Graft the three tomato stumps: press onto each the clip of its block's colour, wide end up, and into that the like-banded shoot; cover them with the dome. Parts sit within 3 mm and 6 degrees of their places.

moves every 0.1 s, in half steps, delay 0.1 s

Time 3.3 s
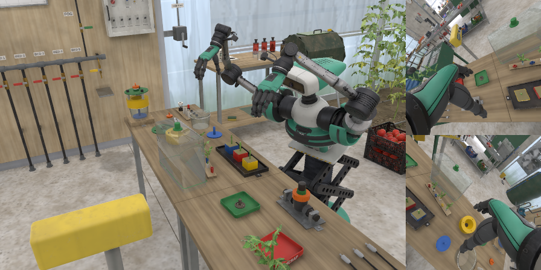C525 R504600640500600500423500437096t515488623i521606624m504606625r487607622l472604602e534617707 L552609539501600500578499563096t515512623i521394624m504394625r487393622l472396602e640606536

hold
R503492501 L501492502e494504497
R505476504498500501500e491492491 L505476504498500501500e483504493
R507458505e488480486 L507458505e478494496
R506448506e492466486 L506446503e477482503
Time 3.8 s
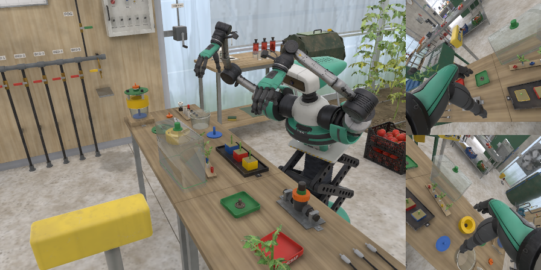C525 R505595641500600499423499437096t515488623i521606624m504606625r487607622l472604602e533615705 L553604539500600499578500563096t515512623i521394624m504394625r487393622l472396602e637606535

R505442504501500502500e499454485 L504440503e476474510
R503448501e501456488 L501446502500500500500e480474513
R499458498e502460495 L499458498e487474509
R496460497e503460496 L496462497e490474510
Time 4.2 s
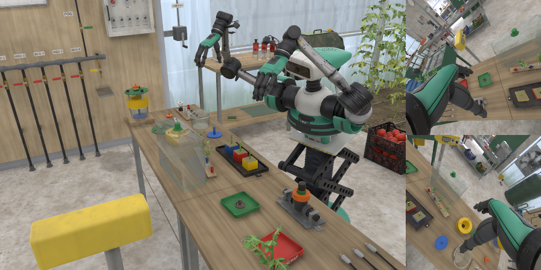C525 R505583642499600500423499437096t515488623i521606624m504606625r487607622l472604602e533605703 L553592540500600500578501563096t515512623i521394624m504394625r487393622l472396602e633600538

R496458497e504458495 L497460499e489472513
R497464499e503464496 L499466498e488476511
R496470497e501468497 L498470496e487482509
R495478496501500497500e501470502 L495480496502500499500e487488509
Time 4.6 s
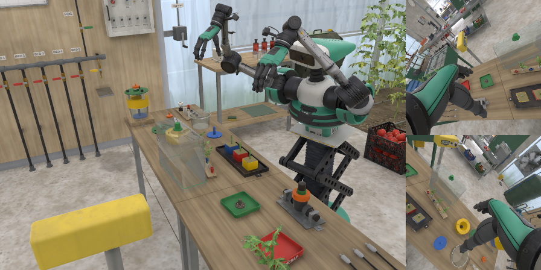C525 R505576641499600500423499437096t515488623i521606624m504606625r487607622l472604602e534597702 L553584539500600500578501563096t515512623i521394624m504394625r487393622l472396602e631595540

R495492496 L494494497e483500507
R498502496 L496504497e488510502
hold
R499496498 L500496500
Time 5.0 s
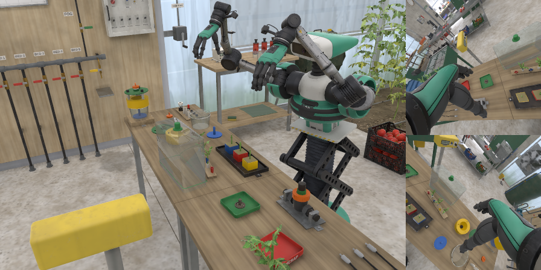C525 R504575640500600500423501437096t515488623i521606624m504606625r487607622l472604602e534596703 L552584538500600501578499563096t515512623i521394624m504394625r487393622l472396602e629596541

hold
hold
B502508500
B506522500
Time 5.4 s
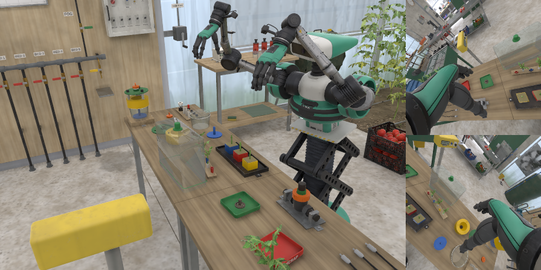C525 R504575640500600500423500437096t515488623i521606624m504606625r487607622l472604602e534595702 L552584539500600500578500563096t515512623i521394624m504394625r487393622l472396602e629596540

B510535500
B512539500
B510533501
B505518500
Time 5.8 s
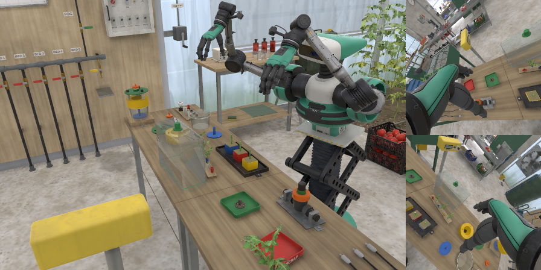C525 R511574623500600501423501436096t515488623i521606624m504606625r487607622l472604602e540595687 L559584521500600501578499563096t515512623i521394624m504394625r487393622l472396602e635596526

hold
hold
hold
hold
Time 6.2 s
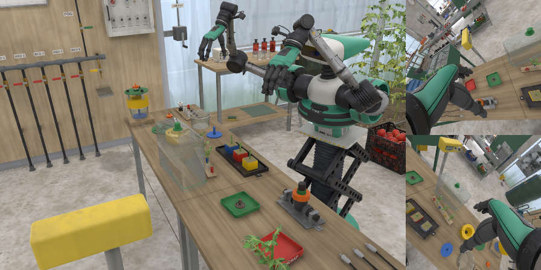C525 R510575627501600499423500437096t515488623i521606624m504606625r487607622l472604602e541595687 L558583525500600500578500563096t515512623i521394624m504394625r487393622l472396602e635596525

hold
hold
hold
hold
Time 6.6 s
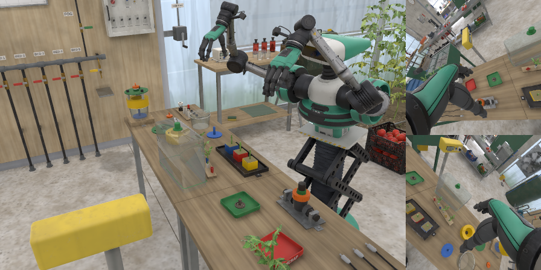C525 R511575624500600500423500437096t515488623i521606624m504606625r487607622l472604602e541595686 L559584522500600501578500563096t515512623i521394624m504394625r487393622l472396602e636596525

hold
hold
L496508500t500496501i500504501m500504500r500505500l500503502
L488516507t500490501i500510501m500510500r500510500l500507504e504502498
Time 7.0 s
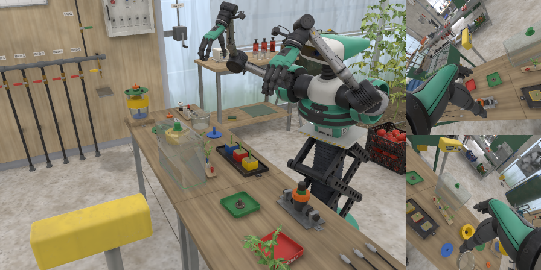C525 R511575624500600500423500437096t515488623i521606624m504606625r487607622l472604602e541595687 L558584523500600500578500563096t515511623i521396625m504395625r488395622l472396603e635596525

L474530514501502502500t500489501i500512501m500512500r500512500l500509504e504502495
L461542521502504504500t500487500i500512500m500512500r500512500l501510504e506504494
L449558527502504504500t500488500i500511500m500512500r500512500l501508503e494520497
L441572529503504505500t500488500i500511500m500512500r500512500l500509502e478534501
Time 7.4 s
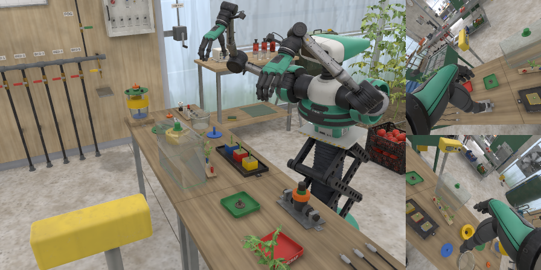C525 R511575625500600500423500437096t515488623i521606624m504606625r487607622l472604602e541596686 L551593527499600501579500561068t515495624i521412626m504411625r488411622l473408608e635598524

L434574533504506507500t500487500i500511500m500512500r500512500l500512501e477536503
L434580533506508506500t500489500i500511500m500512500r500512500l500513500e475542504
L435578535504508507500t500490500i500511500m500511500r500511500l500511500
L435582532503506505500t500493500i500506500m500505500r500505500l500505500
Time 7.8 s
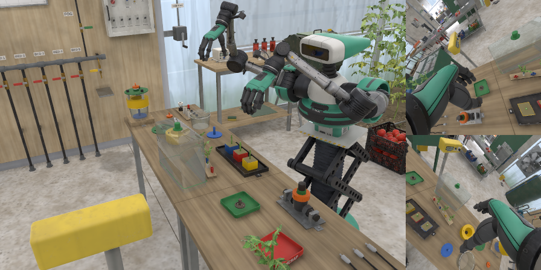C525 R511575625500600500423500437096t515488623i521606624m504606625r487607622l472604602e541596687 L537610534495600504582502557039t515481625i521426626m504426625r488426622l473424609e630607526

L435574535504508507500t500498500i500504500m500504500r500503500l500503500
L435578535504508507500t500501500m500501500l500502500
L435576535504508507500t500494499i500505499m500503500
L434576533504506507500t500498500i500500499m500501500
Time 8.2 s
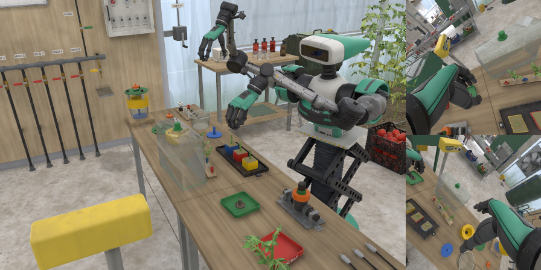C525 R511575624500600500423500437096t515488623i521606624m504606625r487607622l472604602e541595687 L522627542491599507585504553032t515477624i521431625m504430625r488429622l473427609e623615530

L434578533504506507500i500499500
L435578532504506507500
L438574533503506505500
L443568530503504505500
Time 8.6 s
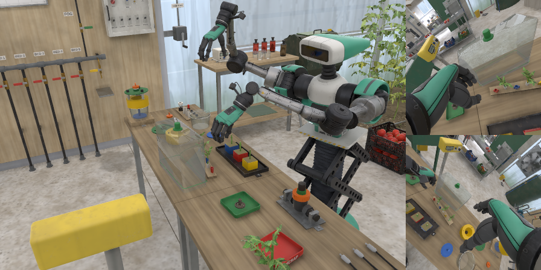C525 R511575624500600500423500437096t515488623i521606624m504606625r487607622l472604602e541595687 L509643549488599511587505549031t515476624i521430625m504430625r488429622l473428609e616622538

L458560523e482518530
L474554511499502503500e491508514
L488536504e499502503
L496522502501500502500e501502497
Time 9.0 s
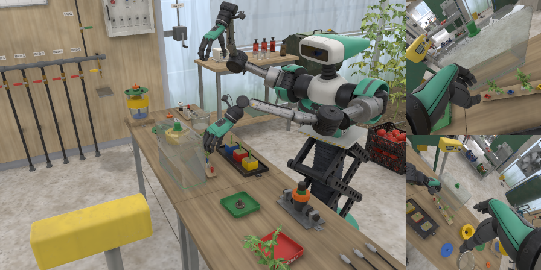C525 R511575624500600500423500437096t515488623i521606624m504606625r487607622l472604602e541595687 L502655552486598511588507547031t515476624i521430625m504430625r488429622l473428609e613625542

L500508500e503500496
hold
L500498500
hold
hold
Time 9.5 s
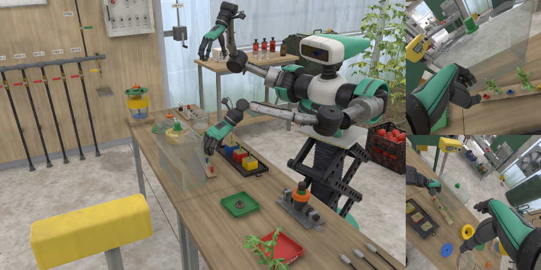C525 R511575624500600500423500437096t515488623i521606624m504606625r487607622l472604602e541595687 L502656552486598512588507548031t515476624i521430625m504430625r488429622l473428609e613625542

hold
L502506499
L502516499
L500534500
L500550500
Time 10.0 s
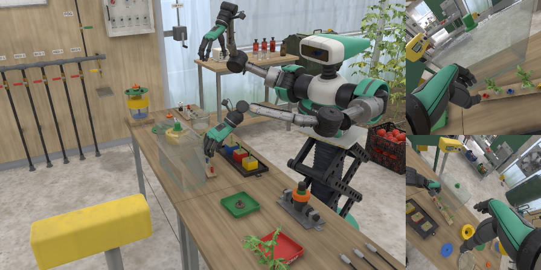C525 R511575624500600500423500437096t515488623i521606624m504606625r487607622l472604602e541595687 L502659552486598512588507547031t515476624i521430625m504430625r488429622l473428609e614627541

L498564501
L498568501
L499562503
L499550503
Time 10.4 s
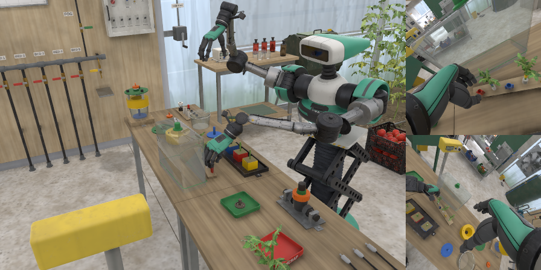C525 R511575624500600500423500437096t515488623i521606624m504606625r487607622l472604602e541595687 L502673553486598512588507548031t515476624i521430625m504430625r488429622l473428609e614633542

L499532503
L498518501
L498508501
hold
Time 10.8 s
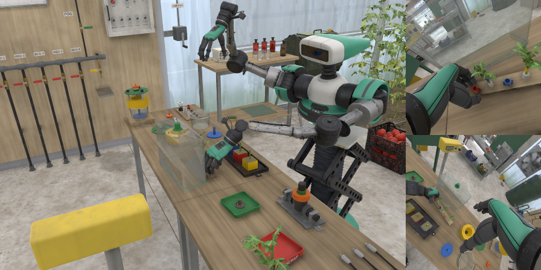C525 R511575624500600500423500437096t515488623i521606624m504606625r487607622l472604602e541595687 L501678553486598512588507548031t515476624i521430625m504430625r488429622l473428609e614636543

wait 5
L502498499
hold
hold
hold
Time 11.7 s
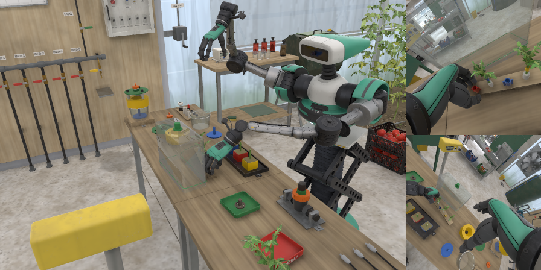C525 R511575624500600500423500437096t515488623i521606624m504606625r487607622l472604602e541595687 L501678553486598512588507548031t515476624i521430625m504430625r488429622l473428609e614636543

Lt500488500i501505501m499505501r500493500l500493500
hold
Lt500491500i501505501m500505501r500494500l500494500
Li500505500m500505501
Li499506499m500506500
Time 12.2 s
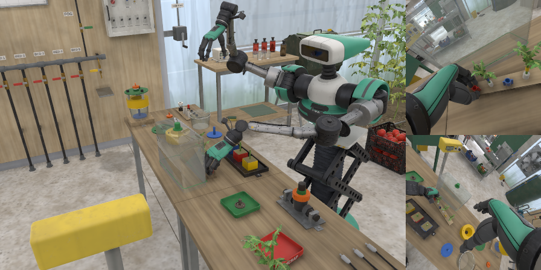C525 R511575624500600500423500437096t515488623i521606624m504606625r487607622l472604602e541595687 L501678553486598512588507548014t515465625i522435627m504436627r488422622l472420609e614636543

Li499507499m500507499
Li499507499m501507499
Li500507498m501505498
Lt500498498i500509497m501507497
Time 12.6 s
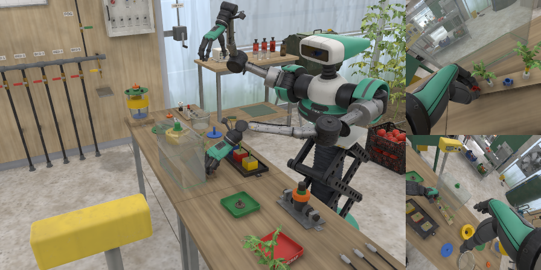C525 R511575624500600500423500437096t515488623i521606624m504606625r487607622l472604602e541595687 L501678553486598512588507548008t515466625i521443626m504444626r488422622l472420609e614636543

Lt499498499m500507497
Lt499496498m500507497
Lt500490498
Lt500486496m500503498
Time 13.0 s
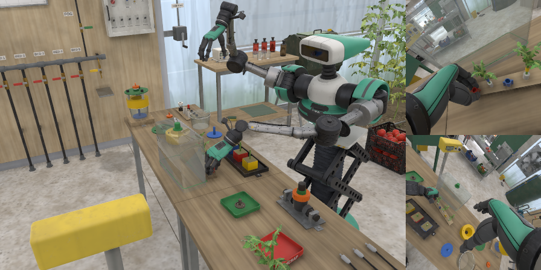C525 R511575624500600500423500437096t515488623i521606624m504606625r487607622l472604602e541595687 L501678553486598512588507548007t515469625i521447624m504448625r488422622l472420609e614636543

L501490502
L503478501e500484496
L509462504e504478486
L519448510
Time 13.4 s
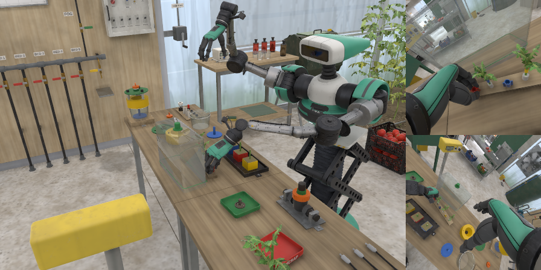C525 R511575624500600500423500437096t515488623i521606624m504606625r487607622l472604602e541595687 L502675553486598512588507548005t514467624i522446625m504446625r488422622l472420609e614633541

L529436516
L537430523
L541444530499510498500
L542464537497520495500
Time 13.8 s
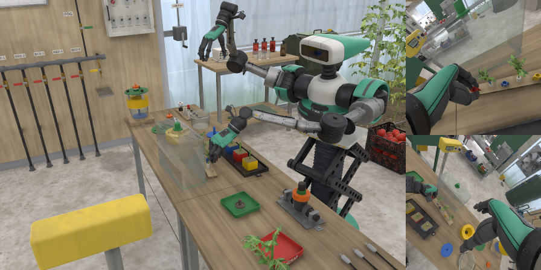C525 R511575624500600500423500437096t515488623i521606624m504606625r487607622l472604602e541595687 L508662557485598512588507547005t514467624i522446625m504446625r488422622l472420609e618629535

L541478539497530495500
L540486542497534495500e518496479
L539492540496536493500e516496483
L539492540496536493500e513498486
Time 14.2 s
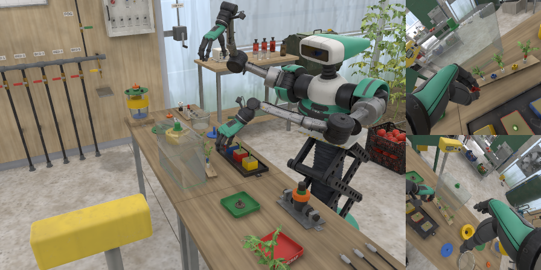C525 R511575624500600500423500437096t515488623i521606624m504606625r487607622l472604602e541595687 L517658565491599512596505527005t514467624i522446625m504446625r488422622l472420609e622628531

L539492540496536493500e511500487
L539492538497536495500
L536492538497534495500
L536492538497532495500
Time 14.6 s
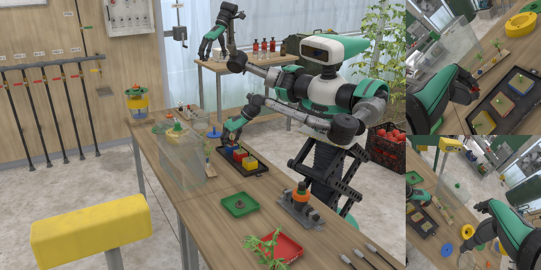C525 R511575624500600500423500437096t515488623i521606624m504606625r487607622l472604602e541595686 L526656573498599510600502501005t514467624i522446625m504446625r488422622l472420609e624629529

L533492537497526495500
L529494530498520496500
L521496523501514497500
L515498515501508497500
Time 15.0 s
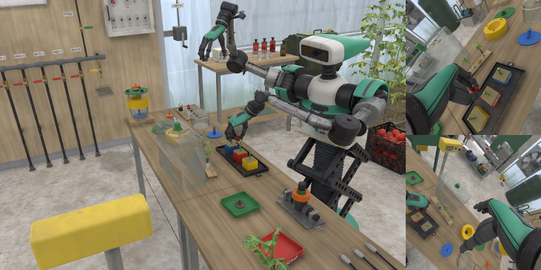C525 R511575625500600500423500437096t515488623i521606624m504606625r487607622l472604602e541595686 L532655580502600508599499483005t514467624i522446625m504446625r488422622l472420609e624629528

L508498507
hold
hold
hold
hold
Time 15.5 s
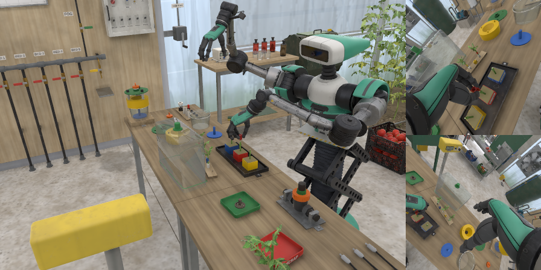C525 R511575624500600500423500437096t515488623i521606624m504606625r487607622l472604602e541595686 L534655582504600508598498481005t514467624i522446625m504446625r488422622l472420609e624629528

L500502500502500499500
L500504500506500499500
L498506501510500497500
L499510498512500498500
L500514500510500497500
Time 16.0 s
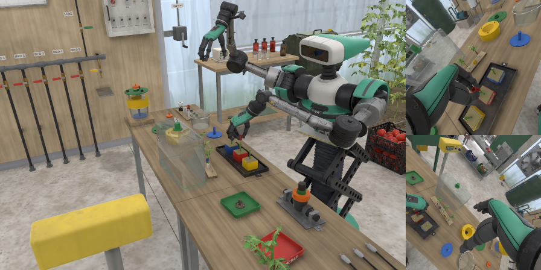C525 R511575624500600500423500437096t515488623i521606624m504606625r487607622l472604602e541595686 L534656582505599513598497480005t514467624i522446625m504446625r488422622l472420609e625631528

L500514500506500499500
L499512503
L500512500
L500508500
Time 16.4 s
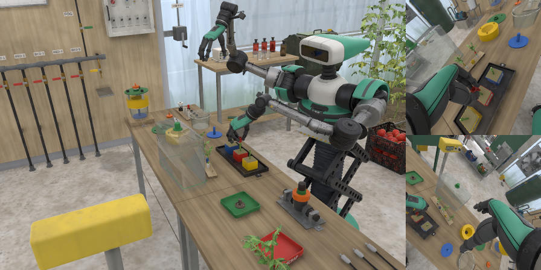C525 R511575624500600500423500437096t515488623i521606624m504606625r487607622l472604602e541595686 L533659582506598517598498480005t514467624i522446625m504446625r488422622l472420609e625634528

hold
hold
hold
L500504500t500499500i500502499m500499500
